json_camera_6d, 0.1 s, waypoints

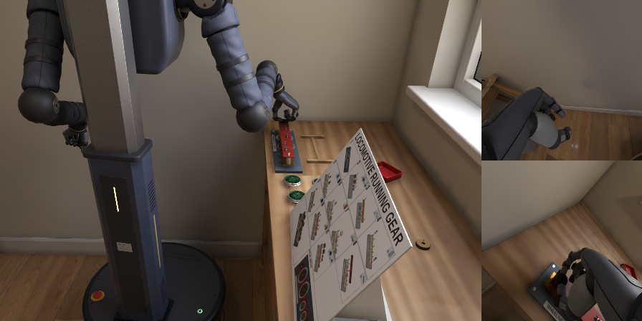R 160 -141 1498, -14 88 45, 97 2 26, 7, tips 15 32 107, 20 63 109, 6 45 70, -10 42 62, -22 41 56. L -597 -36 1515, -1 87 49, 59 40 -71, 10, tips 15 -29 124, 15 -64 126, 6 -44 74, -10 -40 66, -22 -39 59. Base. Camera 1418, 1 -87 -49
{"right": {"position": [0.160, -0.141, 1.498], "rotation": [-0.220, -0.470, 0.855, 0.965, 0.021, 0.261], "gripper": 0.007, "thumb": [0.015, 0.032, 0.107], "index": [0.020, 0.063, 0.109], "middle": [0.006, 0.045, 0.070], "ring": [-0.010, 0.042, 0.062], "little": [-0.022, 0.041, 0.056]}, "left": {"position": [-0.597, -0.036, 1.515], "rotation": [0.809, -0.281, 0.515, 0.587, 0.396, -0.706], "gripper": 0.010, "thumb": [0.015, -0.029, 0.124], "index": [0.015, -0.064, 0.126], "middle": [0.006, -0.044, 0.074], "ring": [-0.010, -0.040, 0.066], "little": [-0.022, -0.039, 0.059]}, "base": [0.000, 0.000, 0.000]}

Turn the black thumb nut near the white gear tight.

{"right": {"position": [0.161, -0.141, 1.499], "rotation": [-0.220, -0.470, 0.855, 0.965, 0.021, 0.260], "gripper": 0.007, "thumb": [0.018, 0.029, 0.107], "index": [0.018, 0.064, 0.109], "middle": [0.006, 0.045, 0.069], "ring": [-0.010, 0.042, 0.063], "little": [-0.021, 0.041, 0.055]}, "left": {"position": [-0.596, -0.036, 1.515], "rotation": [0.814, -0.278, 0.509, 0.580, 0.398, -0.711], "gripper": 0.010, "thumb": [0.015, -0.029, 0.124], "index": [0.015, -0.064, 0.125], "middle": [0.006, -0.044, 0.073], "ring": [-0.010, -0.040, 0.066], "little": [-0.021, -0.039, 0.059]}, "base": [0.000, 0.000, 0.000]}
